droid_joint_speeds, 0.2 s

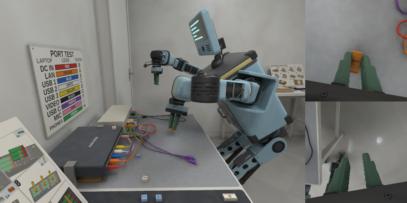R joints 147 49 -90 99 -73 103 -148, 511 -261 208, 3 2 -100, 35 -94 0, 23. L joints 137 42 -104 132 80 -95 135, 431 204 39, 24 25 -94, 72 -69 0, 18. Torso joints 299. Base. Camera 513 1049 398, 2 -97 -25, -100 -2 -3

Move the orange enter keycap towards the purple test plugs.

[-0.04, 0.01, -0.02, 0.02, -0.02, -0.04, 0.00, 0.79, -0.11, -0.12, 0.03, -0.18, 0.34, -0.27, 1.27, 0.88, 0.019, 0.000, 0.000, 0.00]
